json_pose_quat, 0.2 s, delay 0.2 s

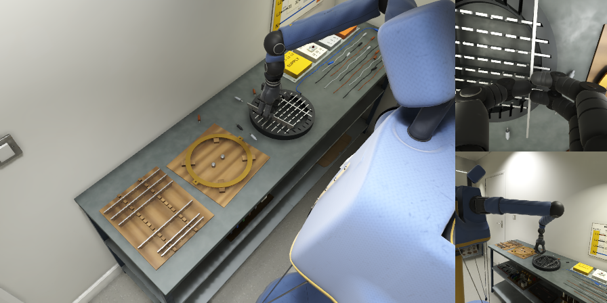R 619 -410 84, -2 0 -100, -5 100 0, 0, tips 0 -11 159, 15 9 160, -15 9 160. Camera 45 555 1233, 40 -47 -79, -76 -65 0
{"arm": {"position": [0.619, -0.410, 0.084], "rotation": [0.012, 0.025, -1.000, 0.000], "gripper": 0.000, "thumb": [0.000, -0.011, 0.159], "index": [0.015, 0.009, 0.160], "middle": [-0.015, 0.009, 0.160]}}

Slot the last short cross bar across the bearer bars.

{"arm": {"position": [0.615, -0.446, 0.062], "rotation": [0.013, -0.017, -1.000, 0.002], "thumb": [0.000, -0.004, 0.154], "index": [0.015, 0.004, 0.157], "middle": [-0.015, 0.003, 0.157]}}
